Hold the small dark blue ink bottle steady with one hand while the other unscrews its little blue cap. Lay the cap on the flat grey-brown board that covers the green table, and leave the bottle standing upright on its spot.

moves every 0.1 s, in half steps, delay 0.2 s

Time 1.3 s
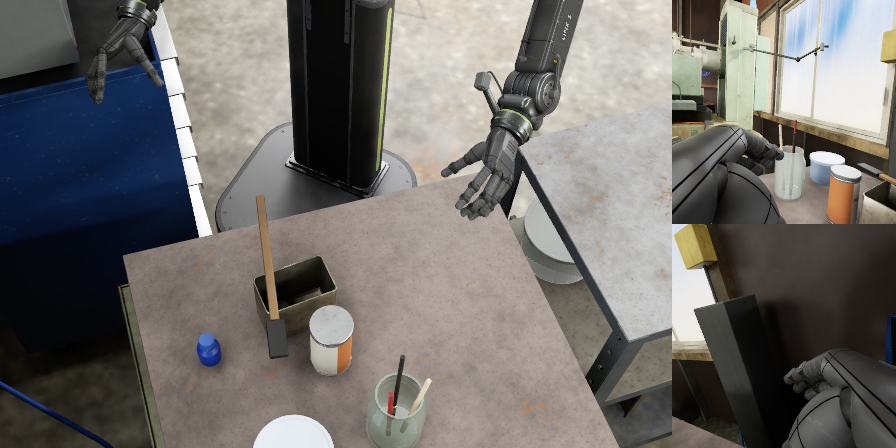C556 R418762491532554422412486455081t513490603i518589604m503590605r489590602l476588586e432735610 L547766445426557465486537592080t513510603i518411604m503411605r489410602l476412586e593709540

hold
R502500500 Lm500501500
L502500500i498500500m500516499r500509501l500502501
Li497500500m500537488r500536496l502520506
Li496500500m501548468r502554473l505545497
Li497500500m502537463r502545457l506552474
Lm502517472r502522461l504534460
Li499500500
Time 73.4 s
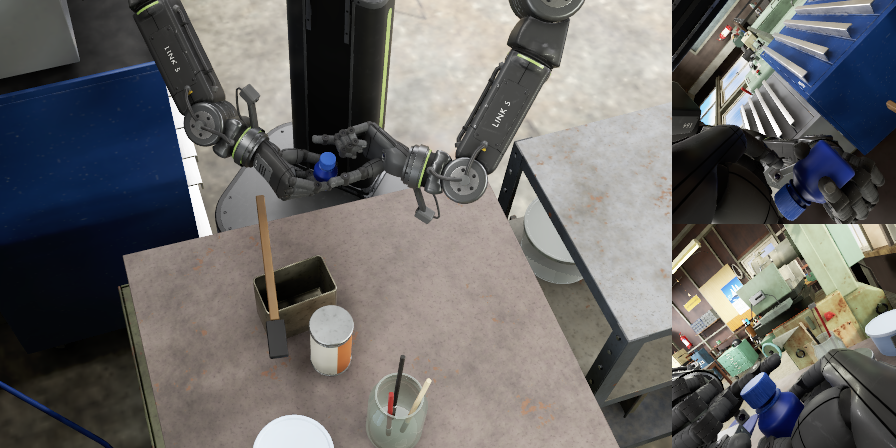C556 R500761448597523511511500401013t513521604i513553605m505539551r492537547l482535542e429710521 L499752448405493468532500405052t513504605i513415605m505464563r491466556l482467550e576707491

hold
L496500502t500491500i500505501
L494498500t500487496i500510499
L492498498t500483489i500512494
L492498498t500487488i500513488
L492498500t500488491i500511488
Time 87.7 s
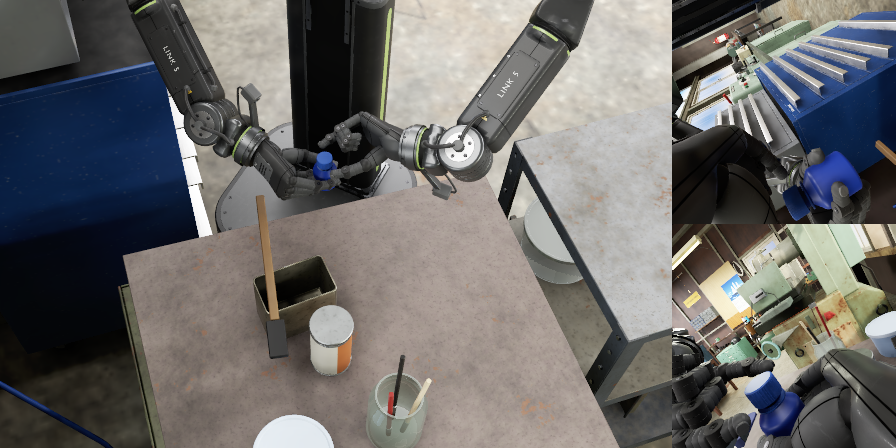C556 R500761448596525511511499401012t514522604i514553605m505539551r492536547l481535542e428709520 L500751448410533472529498404029t512490604i512432605m505464562r492466556l482468550e583695488

R500498504498500504500 L494490502514502456500
R500498504498500504500 L494492500514502454500
L494492500514502454500
R500498502 L492494500512502454500
L492494500512502456500
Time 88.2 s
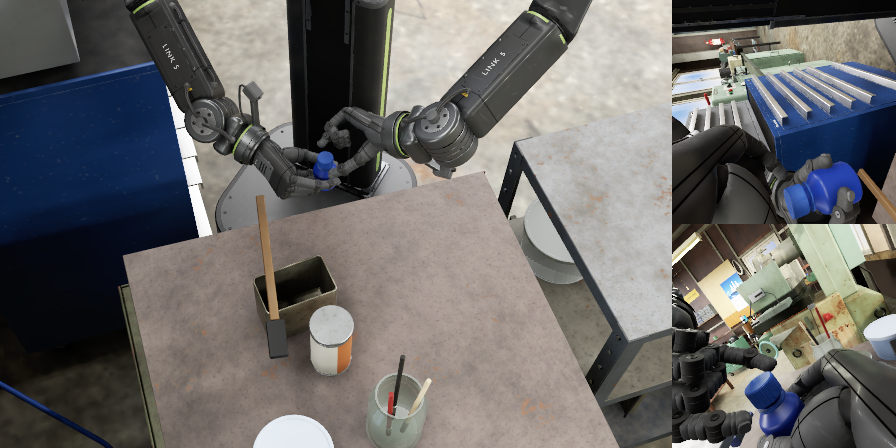C556 R500761448595528510511498401012t514522604i514553605m505539551r492536547l481535542e427710521 L499751448425563477528498404029t512490604i512432605m505464562r492466556l482468550e582689483

L492494500512502456500
L492496500514502456500
Rt500522493 L492496500514502456500t500498500i500501500e455492462
L492498500512500454500t501493500i501506500r500500499l500500499e451488460
L492498500512502454500t500497500i500503500r499500500l500499500e445484458
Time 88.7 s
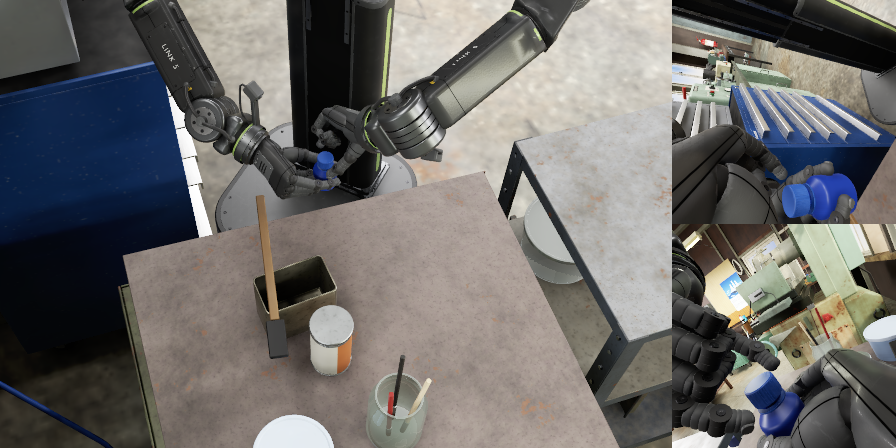C556 R500761448595529510511498401012t514522604i514553605m505539551r492536547l481535542e427710521 L499750448450585485525498403029t512490604i512432605m505464562r492466556l482468550e576687477

L492498500512502454500t500496500i500504500e439484458
L492498500512502456500t500491499i500509499m501500498r500500498l500500499e435480458
L492500502512502456500t500499500i500501500m501500500r501500500l500501500e430470456
L492500502511502458500t501493499i501507499m500500499r500500499l500500499e426458455
L496498500507500470500t500503501i500497501m500500501r500500501l500500501e445464468
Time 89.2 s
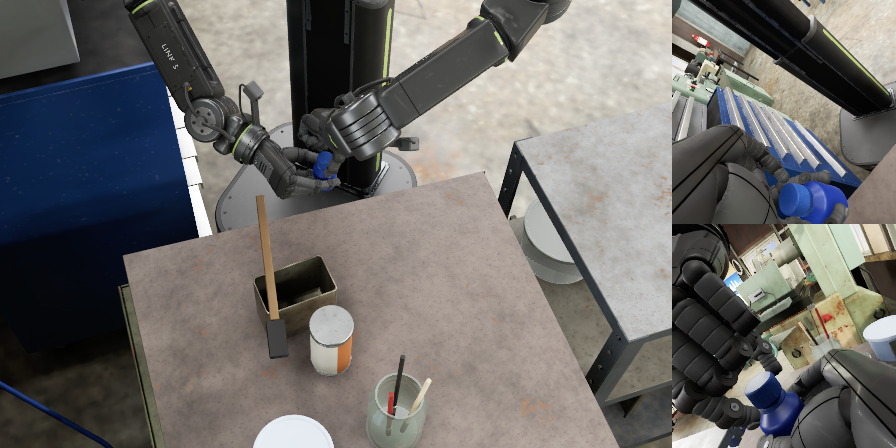C556 R500761448595528510511498401012t514522604i514553605m505539551r492536547l481535542e427710521 L498751448480598494524499403020t513484604i513438605m505464562r491466555l482467550e565684469

L500498500503500484500
hold
L502498502500500498500t500502500
hold
hold
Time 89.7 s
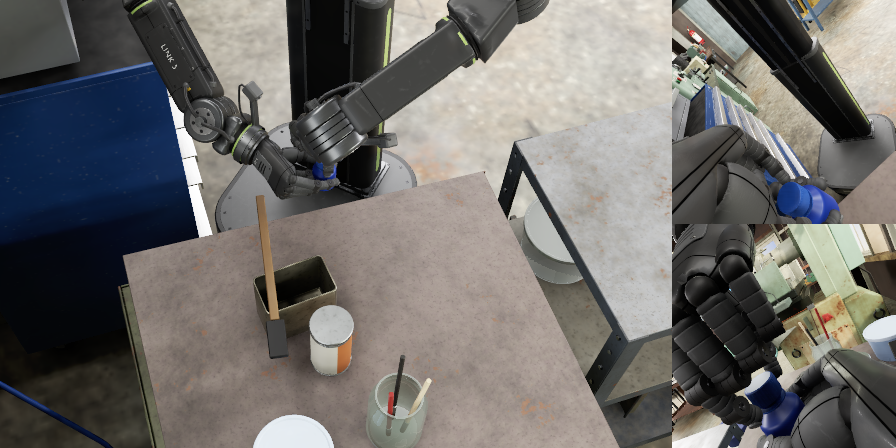C556 R500761448595528510511498401012t514522604i514553605m505539551r492536547l481535542e426710521 L497751447499600499523499403019t513483605i513438606m505464562r492466555l482467550e556678463

L500500502t500494500i500506500
hold
Li500506500
Lt500495500i500506500
Lt500495500i500506500
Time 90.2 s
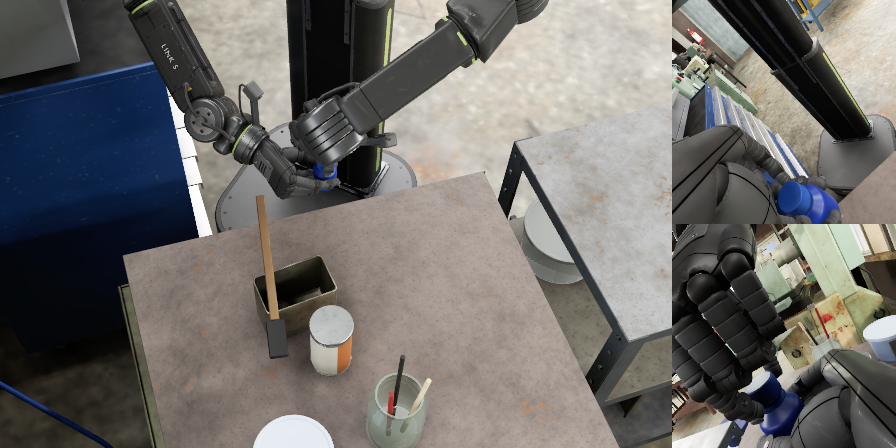C556 R500761448595528510511498401012t514522604i514553605m505539551r492536547l481535542e426710521 L497751447500600499523499403017t513482605i513440606m505464562r492466555l482467550e556678463

Lt500499499i500503499
Lt501490497i502511496m500500499r500500499l500500499
Lt502480493i503520492m500500498r500500497l501500498
Lt503473490i505526489m500500497
Ll501500498
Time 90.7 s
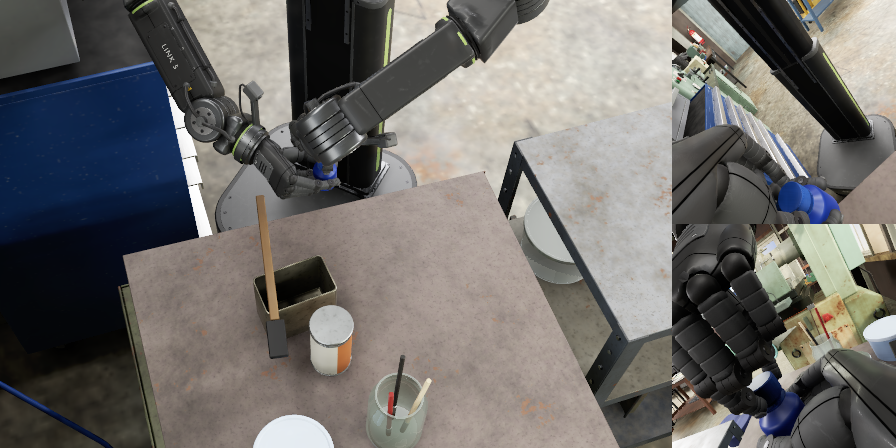C556 R500761448595528510511498401012t514522604i514553605m505539551r492536547l481535542e427710521 L497751447500600499523499403010t513478604i513446605m505464562r492466555l482467550e556678463

L502498502500480500500i505525489m500500497r500500498l501500498e508486500
L502498502500444500500r500500498
L502500502500410500500m500500497r500500498l500500498
L504498502500390502500r500500498l500500498
L504498502500384502500t508474489m500500497r500500498
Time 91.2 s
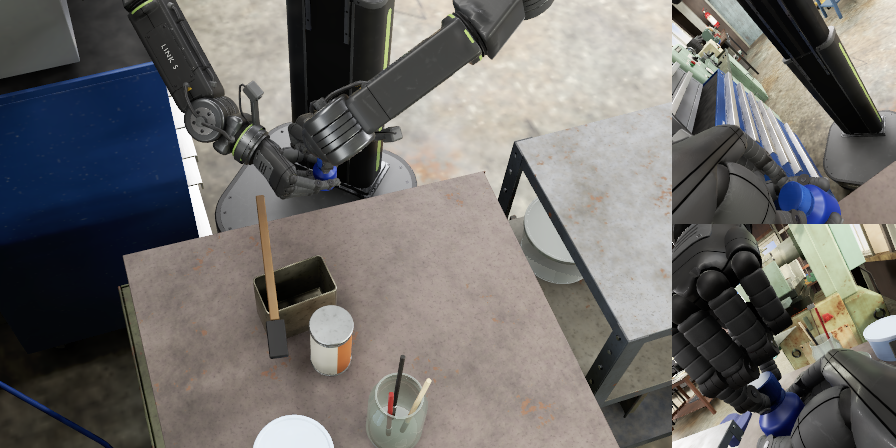C556 R500761448595529510511498401012t514522604i514553605m505539552r492536547l481535542e426710520 L497751447500600499541499409008t510476604i513447605m506464557r492466551l483467547e558677464

L504498502500382502500
L502498502500382502500t512475490m500500498r500499498l500499498
L502500502500382502500
Rt505523492i501487495 L502498504500402504500t505489496i503516492m500499499
L502496506500440506500r499499499l500499499
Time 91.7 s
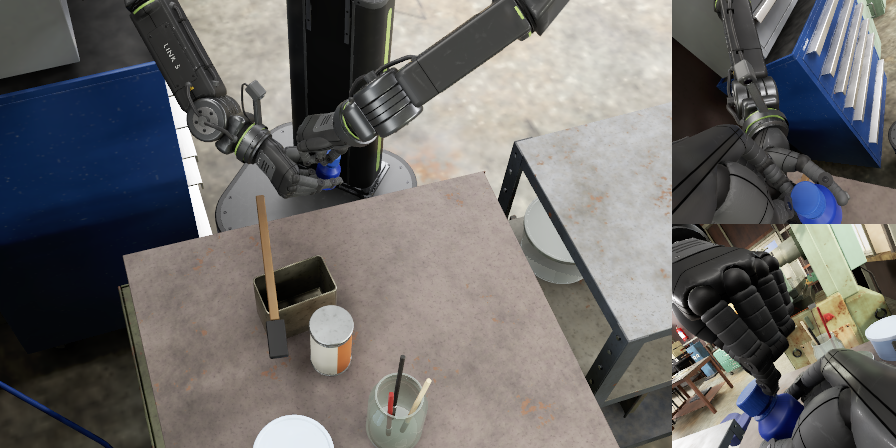C556 R501761448595529510511498401013t511520605i514552605m505539551r492536547l481535542e427710521 L497751447501600499592499462000t510461599i514457602m506464554r492466549l482467545e574674471

Lt503512506i498491503m499500509r500501507l500501507
Lt504507506
Ll500501506
L502502504t504503504
Lt504502501i501505499
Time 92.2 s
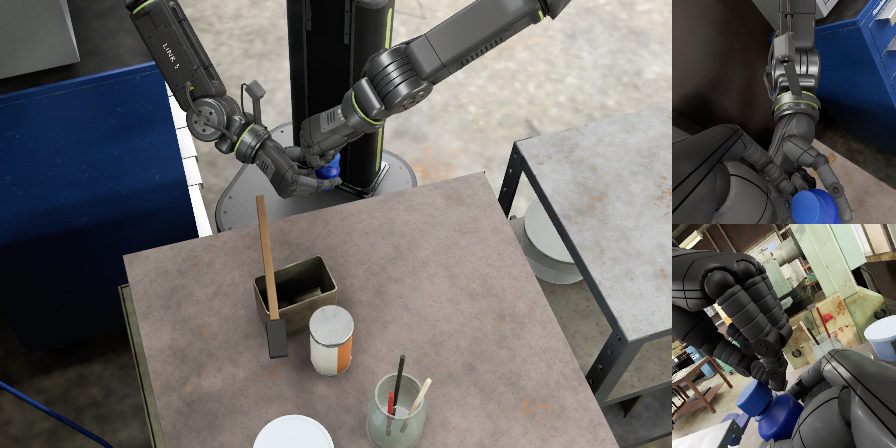C556 R501761448595529510511498401013t511519604i514552605m505539551r492536547l481535542e427710521 L497751447499600499600501504000t509460602i513450605m505464561r492467554l482467549e579672475

Lt505498499i502511497m500500499l500500499
L498498500t504502500i501508498
Rt506524492i501489496 L494494496t504509502i500501500
L492484496t504513503i499497501m500500501l500500501
L496474500t504513503
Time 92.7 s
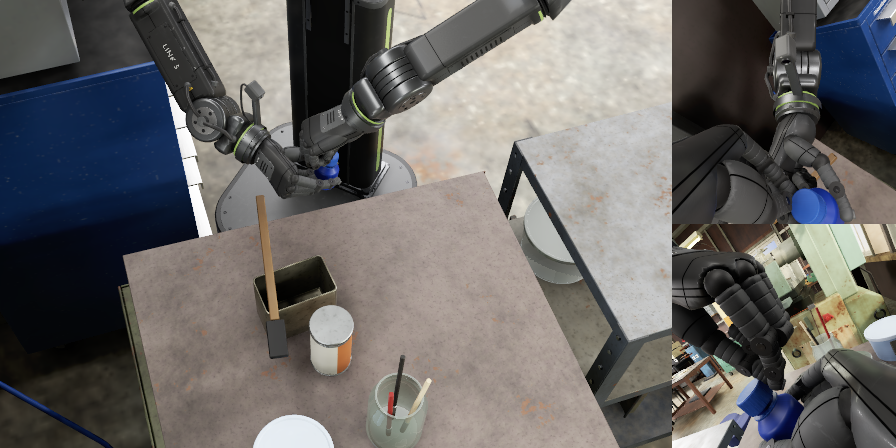C556 R500761448595529510511498401013t512520604i514552605m505539551r492536547l481535542e426710521 L497750447499600499600501504000t509460602i514452605m505463562r492466555l482467549e579672475

L502468506t504518502i499493500
L508470510t504518502
L508480510t505515501
Lt500502500
Rt498522493i502487496 Lt499496500
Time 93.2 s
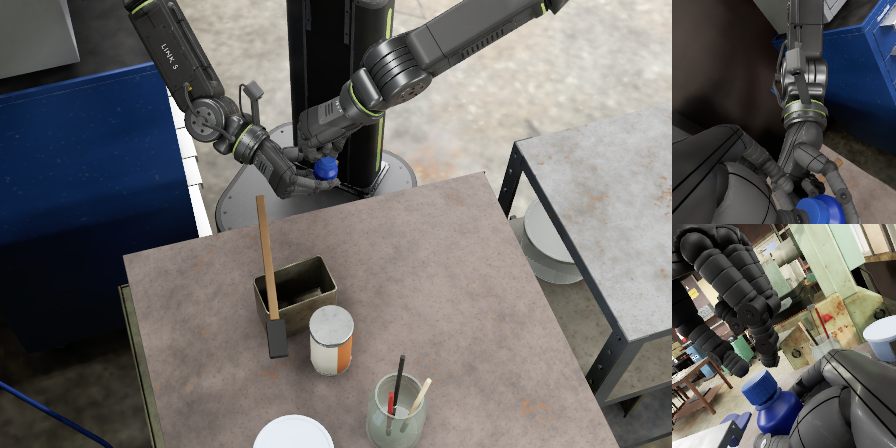C556 R500761448595529510511498401012t517521604i513553605m505539551r492536547l481535542e426710521 L497745447499600499600501504012t513479605i513446605m505463563r492466555l482467550e580670476

hold
hold
L502494500508494504500t500505500i500493501
L506492498516488511500t500511499i500488500
L510490496523482517500t500514499i500486500
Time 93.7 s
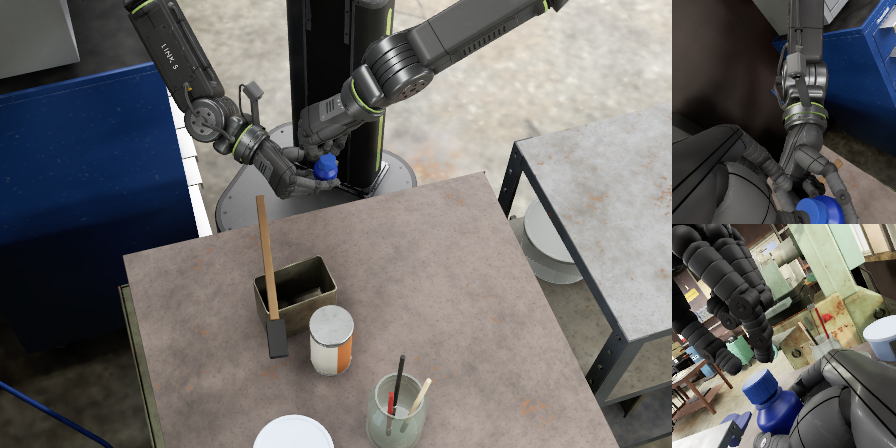C556 R500761448595529510511498401012t517521604i514553605m505539551r492536547l481535542e426710521 L497745447499600499600501504011t513478605i513445605m505463563r492466555l482467550e581670477

Rt497522492i502486495 L512492496527480521500t500510500
L514492496529478523500
L514492496531476525500
L516492495531476525500
L516494495531476525500
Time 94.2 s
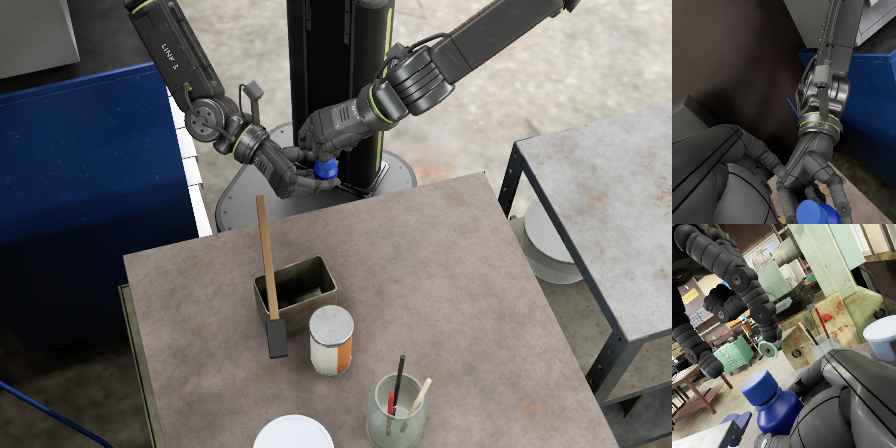C556 R500761448595529510511498401012t516521604i515553605m505539551r492536547l481535542e426710521 L499743446485598516598512519032t513492605i513430605m505463563r492466555l482467550e583671479

L516494497529476525500
L518496497529476523500
L518496497529476523500
Rt497522492 L518498497531476523500
L516500497531476525500
